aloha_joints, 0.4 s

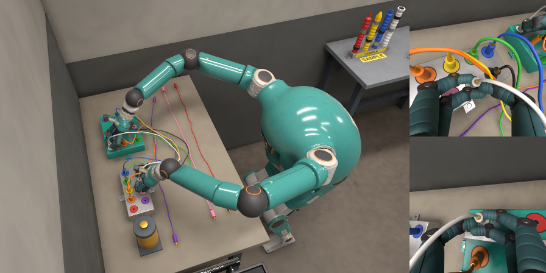R joints 130 66 -101 71 103 -40 120, 781 -227 55, 60 26 -76, 12 -97 -23, 0, tips 0 -9 130, 12 14 134, -12 -5 125. L joints 133 49 -96 79 -80 40 -58, 700 -21 54, 44 -48 -76, -51 -83 22, 0, tips 0 9 129, 12 -14 132, -12 6 127. Torso joints 295. Base. Camera 708 741 1162, -22 -61 -76, -94 33 0
[2.325, 0.864, -1.681, 1.385, -1.400, 0.695, -1.009, 0.00, 0.000, 0.009, 0.129, 0.012, -0.014, 0.132, -0.012, 0.006, 0.127, 2.274, 1.156, -1.764, 1.232, 1.806, -0.691, 2.094, 0.00, 0.000, -0.009, 0.130, 0.012, 0.014, 0.134, -0.012, -0.005, 0.125, 0.295, 0.000, 0.000, 0.000]

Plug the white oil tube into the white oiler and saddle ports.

[2.329, 0.866, -1.667, 1.372, -1.377, 0.724, -1.032, 0.16, 0.000, 0.021, 0.129, 0.012, -0.018, 0.130, -0.012, -0.017, 0.130, 2.282, 1.153, -1.752, 1.213, 1.820, -0.731, 2.079, 0.16, 0.000, -0.021, 0.130, 0.012, 0.018, 0.130, -0.012, 0.018, 0.130, 0.294, 0.000, 0.000, 0.000]
